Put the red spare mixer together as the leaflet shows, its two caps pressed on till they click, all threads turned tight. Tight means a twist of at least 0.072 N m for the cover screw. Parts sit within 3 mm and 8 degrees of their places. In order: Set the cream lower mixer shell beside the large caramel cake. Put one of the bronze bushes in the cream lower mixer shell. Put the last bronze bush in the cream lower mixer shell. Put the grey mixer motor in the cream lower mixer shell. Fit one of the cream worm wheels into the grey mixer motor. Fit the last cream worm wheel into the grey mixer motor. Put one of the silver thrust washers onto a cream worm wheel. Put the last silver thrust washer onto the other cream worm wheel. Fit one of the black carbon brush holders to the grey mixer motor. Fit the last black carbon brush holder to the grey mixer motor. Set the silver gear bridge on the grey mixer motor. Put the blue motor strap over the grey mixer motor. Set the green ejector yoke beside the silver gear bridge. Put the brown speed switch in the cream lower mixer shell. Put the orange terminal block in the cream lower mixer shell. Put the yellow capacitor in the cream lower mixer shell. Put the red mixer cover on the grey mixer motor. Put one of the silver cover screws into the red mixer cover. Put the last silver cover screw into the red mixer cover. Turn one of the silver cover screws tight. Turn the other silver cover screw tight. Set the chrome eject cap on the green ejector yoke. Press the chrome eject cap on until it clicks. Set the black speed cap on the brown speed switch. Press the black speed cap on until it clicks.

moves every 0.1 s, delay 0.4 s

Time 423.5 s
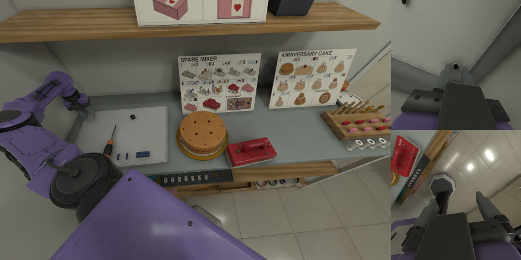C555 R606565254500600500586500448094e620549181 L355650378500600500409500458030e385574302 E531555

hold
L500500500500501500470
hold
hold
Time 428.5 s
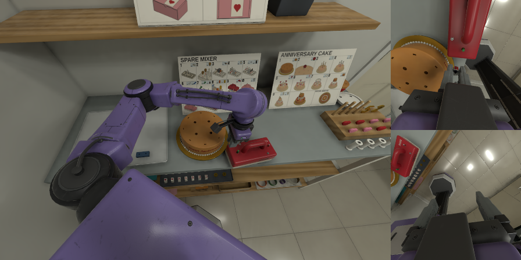C555 R606566254500600500586500448094e619549181 L538624320499600500516500401017e455580341 E531555

hold
hold
hold
L500508501
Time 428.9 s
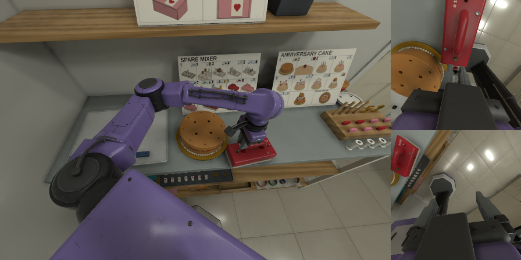C555 R606565254500600500586500448094e619549181 L545622318500600500521500402017e465578340 E531555

L500517501501500500500
L500525501
L500527501
L500523501e498517498
L500518500
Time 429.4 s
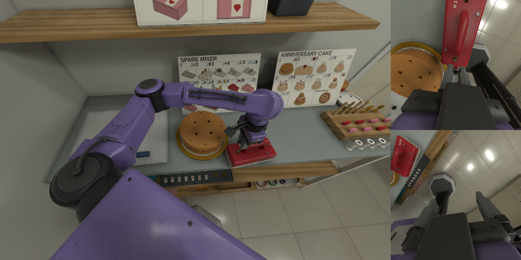C555 R606566254500600500586500448094e619549181 L545623318500600500521500402017e465579340 E531555

L500512500
L501509500
L501506501
L501505501
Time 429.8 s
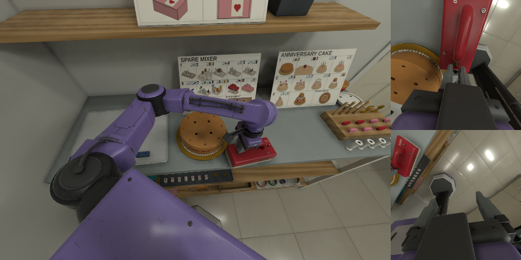C555 R606566254500600500586500448094e619549181 L546632318500600500521500402017e465583339 E531555

L501504500
L501503500
L500502500
hold
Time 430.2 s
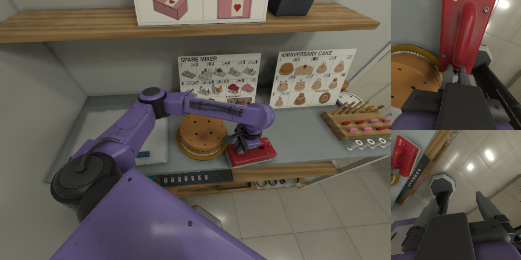C555 R606565254500600500586500448094e619549181 L546635319500600501521501402017e465586339 E531555

hold
hold
L500501500
L500502500
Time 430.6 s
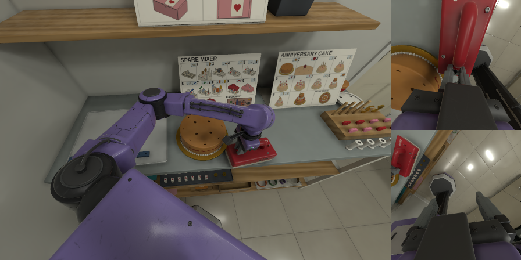C555 R606565254500600500586500448094e619549181 L546636319500600501521501402017e465587339 E531555

L500503500
L500502500500500500510
L500501500500500500506
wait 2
L500499500
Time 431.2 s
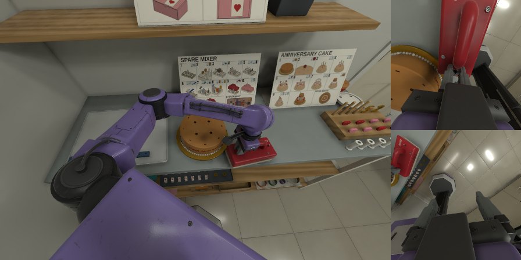C555 R606565254500600500586500448094e619549181 L546636319500600501521501402017e465587339 E531555

L499494500
L499489500
L499488500
L500491500
L500494500
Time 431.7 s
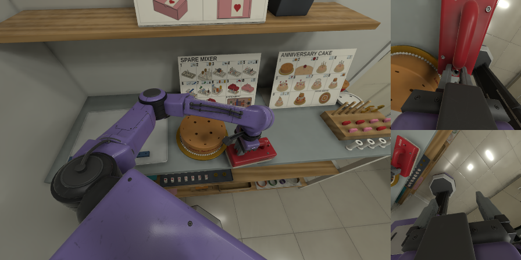C555 R606565254500600500586500448094e619549181 L546637319500600501521501402023e465587339 E531555

hold
hold
hold
L500500500500500500477
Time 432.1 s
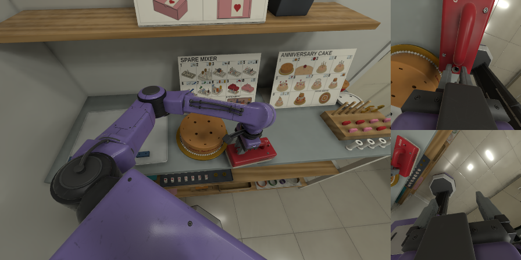C555 R606565254500600500586500448094e620549181 L546633319500600501521501402023e465585339 E531555

hold
hold
hold
L500502500
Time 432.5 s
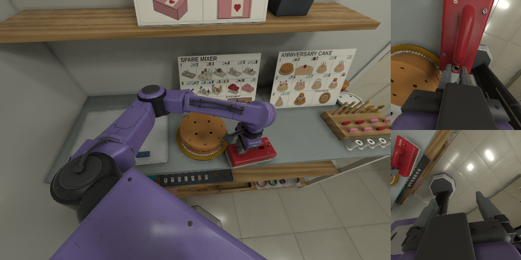C555 R606565254500600500586500448094e619549181 L546633319500600501521501402023e465584339 E531555

L500505500e499507499
L499507500
L500509500
L500509500
L500511500
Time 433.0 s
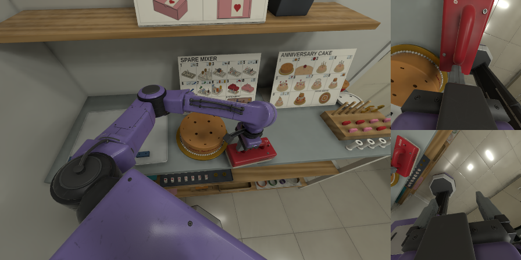C555 R606565254500600500586500448094e619549181 L546633319500600501521501402000e465584339 E531555

L500512500
L500513500
hold
hold
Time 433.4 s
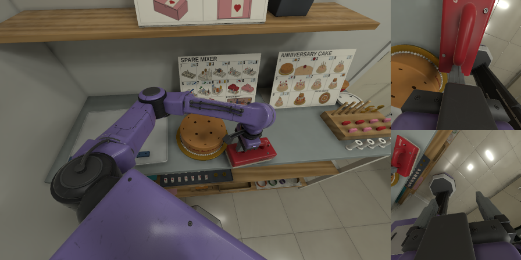C555 R606565254500600500586500448094e620549181 L546634319500600501521501402000e465586339 E531555

L500510500
L500504500
L500502500
L500501500
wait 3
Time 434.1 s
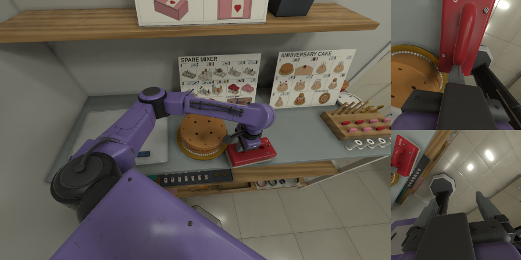C555 R606566255500600500586500448094e620549182 L546634319500600501521501402000e465586339 E531555

L500495500e500500500
L500487500e500495501
L500478500e500488502
L498472501e498482503
L487473506e486484505
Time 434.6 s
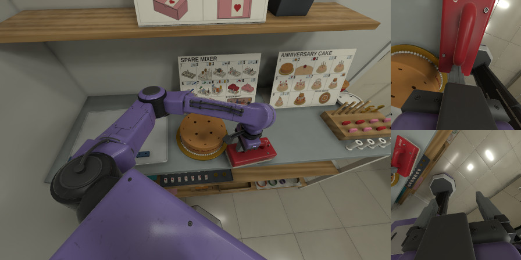C555 R606565254500600500586500448094e620549181 L546634319500600501521501402000e465585339 E531555

L473478512e472489506
L456486520e456493506
L445493525500501500540e442498504
L438498528500501500540e434500500
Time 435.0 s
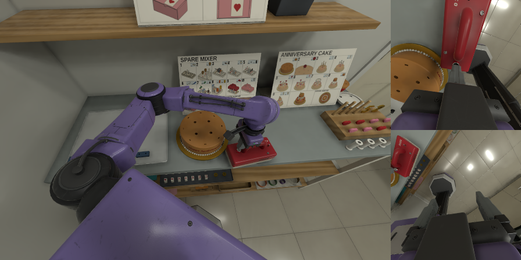C555 R606565254500600500586500448094e619549181 L546627319500600501521501402000e465582339 E531555

L435500529499501501540e432501495
L435500529499501501519e432501489
L435501529e434499484
L434501529e433499478
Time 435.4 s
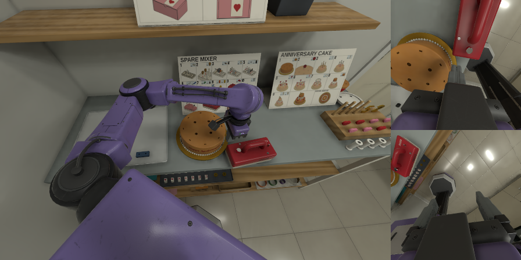C555 R606565254500600500586500448094e619549181 L534622324501600501521501402000e452579341 E531555

L434501529e438497474
L434501529e441493470
L434501529e444492466
L435500529500501501500
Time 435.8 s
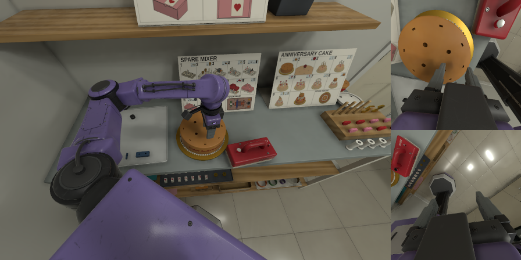C555 R606565254500600500586500448094e619549181 L510622335501600500520500402050e430579339 E531555

L435500529
L435500529
L435500529
L435500529
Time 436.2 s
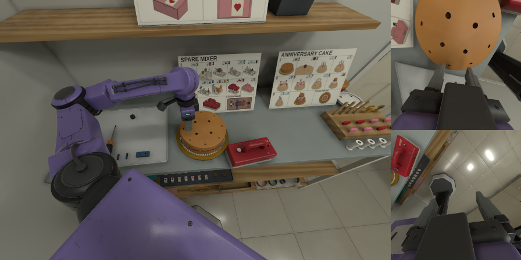C555 R606565254500600500586500448094e620549181 L489622345501600500519500402050e409578329 E531555

L435500529
L435500529500501501500
L435500529
L436501529
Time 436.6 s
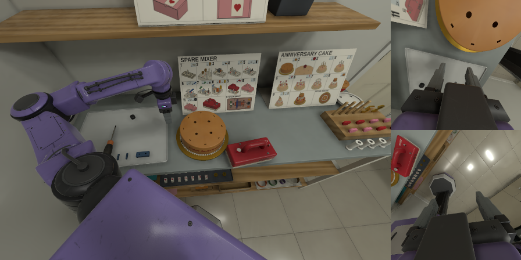C555 R606565254500600500586500448094e620549181 L467622355500600500519500402050e394573316 E531555

L436503529e490492480
L437508529501501500500
L438515528
L443526526
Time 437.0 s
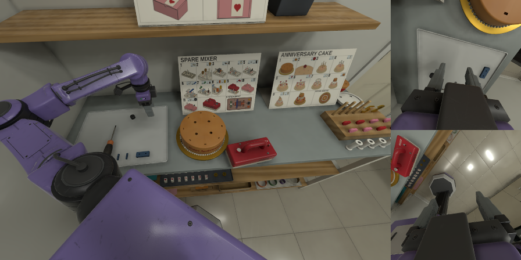C555 R606565254500600500586500448094e620549181 L445623364500600500518500402050e387570306 E531555

L449538523
L461547518
L472552512500501501500
L485547507
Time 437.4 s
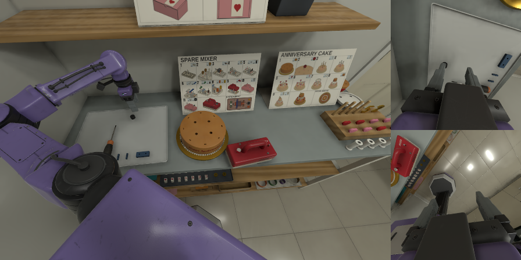C555 R606565254500600500586500448094e620549181 L425626374501600500517500401050e384568301 E531555

L493538503
L498523501
L500512500
hold
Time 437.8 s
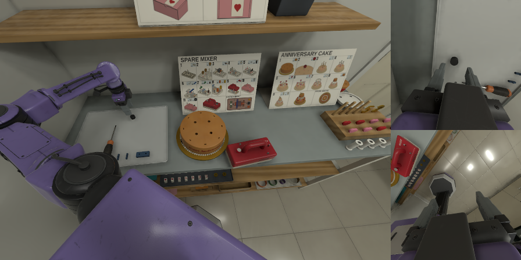C555 R606565254500600500586500448094e620549181 L412641380500600499516499401050e385570301 E531555

hold
L500500500
hold
L500502500500500500488
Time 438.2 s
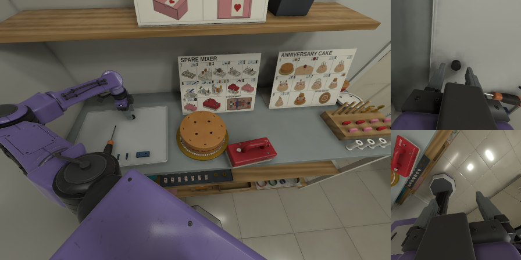C555 R606565254500600500586500448094e620549181 L410648380500600500516500401050e386571303 E531555

L501507500
L502513500
L502516500
L501513500501499500500
L501508500
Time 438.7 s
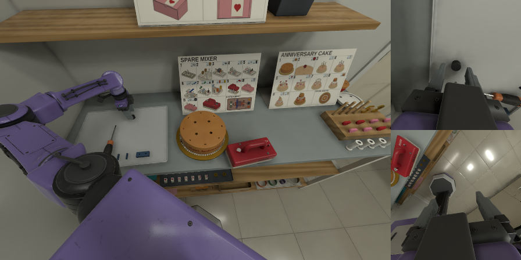C555 R606565254500600500586500448094e620549181 L410649380500600500516500401038e386571303 E531555

hold
L500501500500500500500
L500500500500500500462
hold
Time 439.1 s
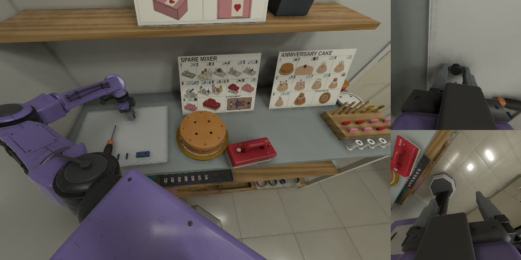C555 R606565254500600500586500448094e620549181 L411653380500600500516500401038e386572305 E531555

hold
hold
hold
hold
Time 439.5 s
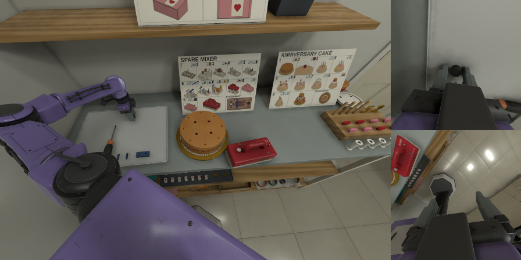C555 R606565254500600500586500448094e620549181 L411654380500600500517500401029e386572305 E531555

L500494500
L501486500
L503472500
L506459499
L514448498
L526444498499501500500
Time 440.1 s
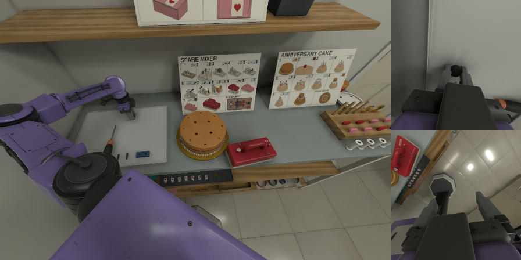C555 R606565254500600500586500448094e620549181 L411653380500600500517500401024e386572305 E531555

L540449497
L552457496
L561470496500501500500
L567480495500501500500
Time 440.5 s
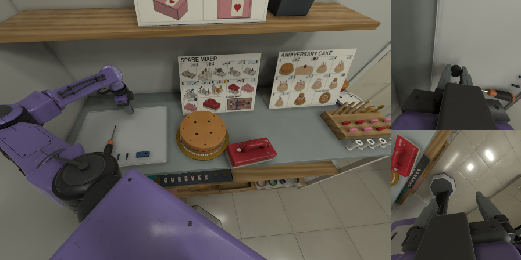C555 R606565254500600500586500448094e620549181 L414640380500600501517501401024e385570302 E531555

L570489495
L571495494500501500500
L571498495
L571500495500501500500e532511534
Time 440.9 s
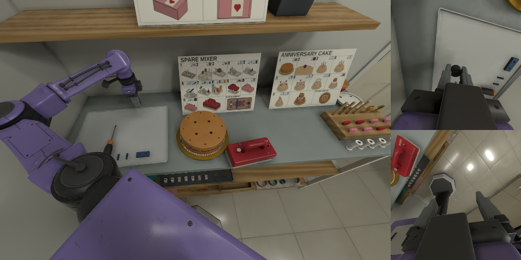C555 R606565254500600500586500448094e620549181 L431626379500600500516500401024e387571306 E531555

L572500495500501499500e536513534
L571500494
L572500494500501499500
L572500494
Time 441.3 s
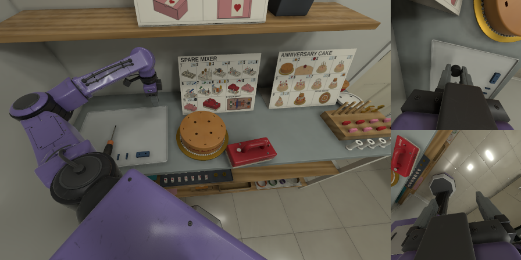C555 R606565254500600500586500448094e620549181 L455624377499600500515500401024e394573316 E531555

L572500494500501500500e551506529
L571500494e555508526
L571499494
L571500494500501499500
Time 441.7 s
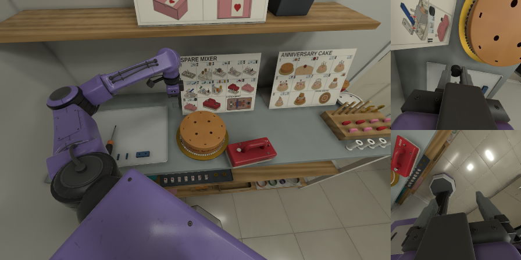C555 R606565254500600500586500448094e620549181 L478624376500600500514500401024e407577328 E531555

L571500492
L571500489501501499500e560501510
L570499485e561501506
L568500480501501500500e558501501
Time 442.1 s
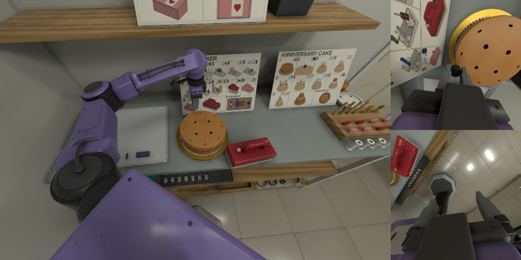C555 R606565254500600500586500448094e619549181 L502624374499600500513500401024e425579337 E531555

L566499474e558497498
L564500469500501499500e554498494
L561500464e551499491
L558500460500501499500e550497489
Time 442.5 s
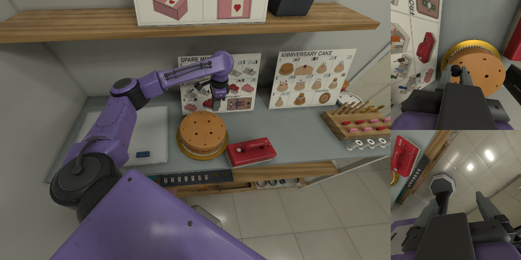C555 R606566254500600500586500448094e619549181 L526625370499600500512500401024e445579341 E531555

L555500455e546498486
L552499452e546496484
L551499450500501499500e545496481
L549500449e545497478
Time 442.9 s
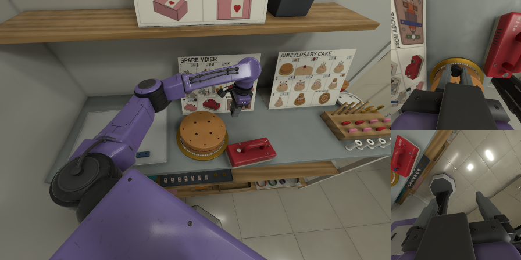C555 R606566254500600500586500449094e620549181 L545625361499600500511500401024e464579340 E531555

L547500450e544498475
L542499453500501500500
L534496462
L525493472
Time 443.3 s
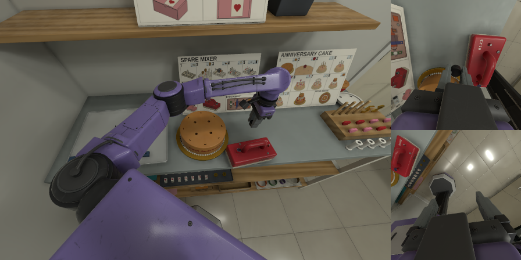C555 R606565254500600500586500448094e619549181 L563624346499600500511500401024e480577335 E531555

L514493484
L506496493
hold
hold
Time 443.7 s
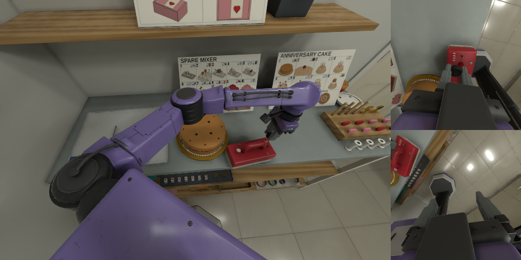C555 R606566254500600500586500449094e619550181 L578625329499600500510500400024e494577326 E531555

hold
hold
L500508500
L500518500
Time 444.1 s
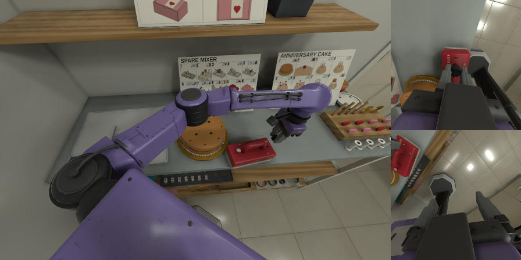C555 R606566254500600500586500449094e620550181 L581623326500600500509500400024e498575323 E531555

L499526500
L499528501
L500525501501500499500e498515500
L500520500
L500513500
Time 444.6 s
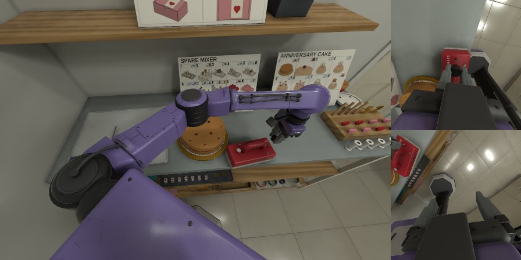C555 R606566254500600500586500448094e620550181 L581626326500600500509500400024e498576323 E531555

L501508500500500500500
L501506501
L501505500
L501504500
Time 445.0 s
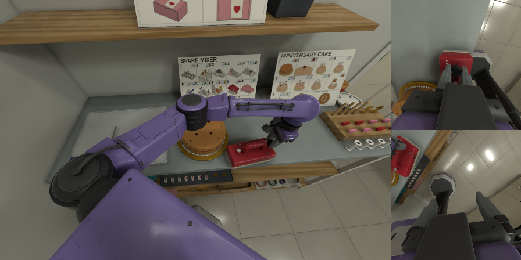C555 R606567254500600500586500448094e620550181 L581634327500600500509500400024e497581323 E531555

L500503500
L500502500
hold
hold
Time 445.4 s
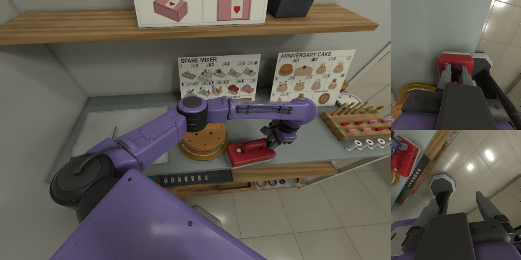C555 R606567254500600500586500448094e620550181 L582637327500600500509500400024e498582323 E531555

hold
L500501500
L500503500
hold
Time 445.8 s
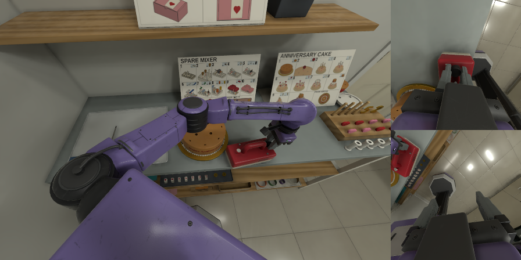C555 R606567254500600500586500448094e620550181 L582638327500600500509500400024e498582323 E531555

L500502500500500500510
L500500500500500500507
hold
hold
L500499500
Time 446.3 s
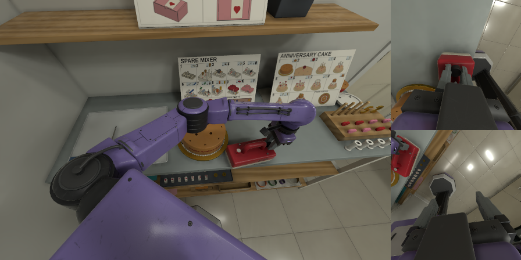C555 R606567254500600500586500448094e620550181 L582639327500600500509500400024e498583322 E531555

L500494500
L500489500
L500488500
L499490500
hold
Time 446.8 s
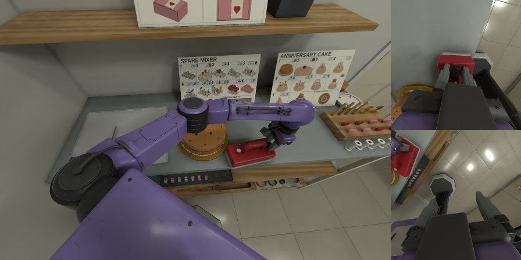C555 R606567254500600500586500448094e620550181 L582639327500600500509500400031e498583322 E531555

hold
hold
L500500500500500500469
hold
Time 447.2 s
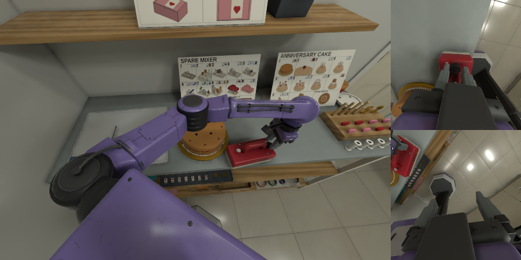C555 R606567254500600500586500448094e620550181 L582635327500600500509500400031e498581323 E531555

hold
hold
hold
L500503500
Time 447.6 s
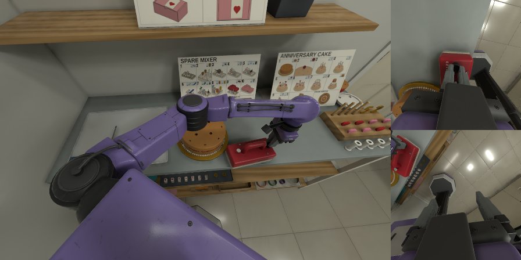C555 R606567254500600500586500448094e620550181 L582635327500600500509500400000e498580323 E531555

L500506500
L500508500
L500509500
L500510500e499507499
L500512500e499508499
L500513500e499509499
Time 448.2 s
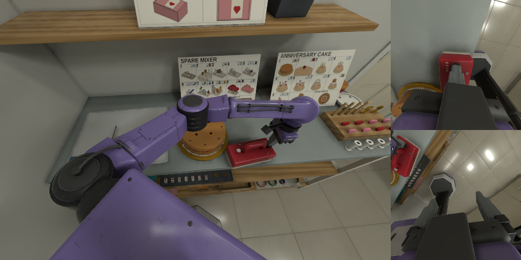C555 R606567254500600500586500448094e620550181 L582636327500600500509500400000e498581323 E531555

L500513500
hold
L500512500
L500507500
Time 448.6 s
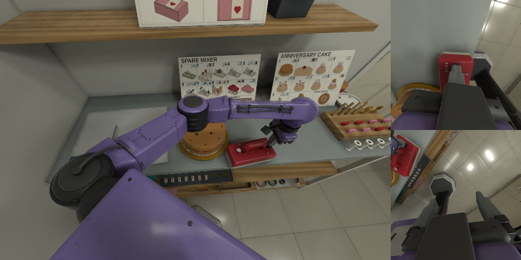C555 R606566255500600500586500448094e620550182 L582636327501600501509501400000e499581323 E531555

L500502500
L500501500
hold
hold
hold
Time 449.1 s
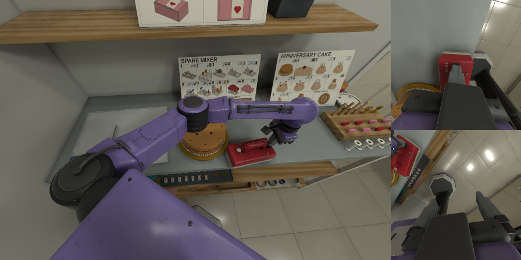C555 R606566255500600500586500448094e620550182 L582636327500600501509501400000e499582323 E531555

L500492500
L500481501
L500468501e501486501
L499461500e501484501
L497456499
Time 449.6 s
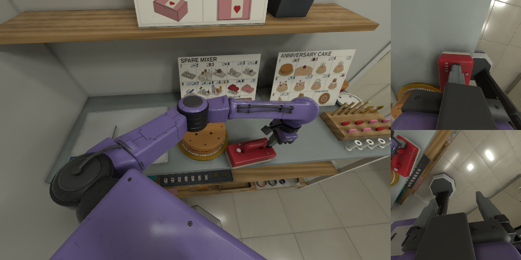C555 R606566254500600500586500448094e620550181 L582636327500600500509500400000e498581323 E531555

L494454497
L484453493
L471456488500500500540e475476519
L457466482500500500540e462482526
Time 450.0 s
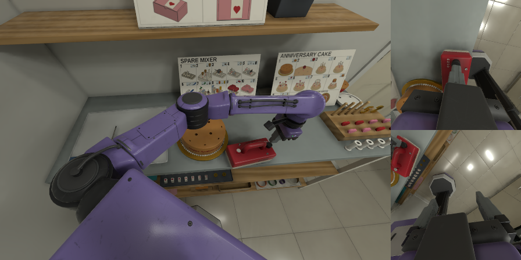C555 R606567254500600500586500448094e620550181 L582628327500600500509500400000e498578323 E531555

L448479478500500500540e457488527
L445490477499500501520e454492525
L448497478499500501500e458493520
L457500481e465497515
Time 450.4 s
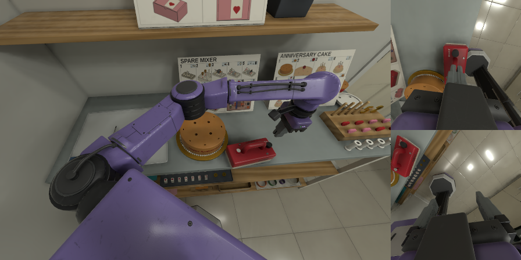C555 R606567254500600500586500449094e619550181 L577613325500600501509501400019e494569326 E531555

L467501485
L479501490
hold
hold
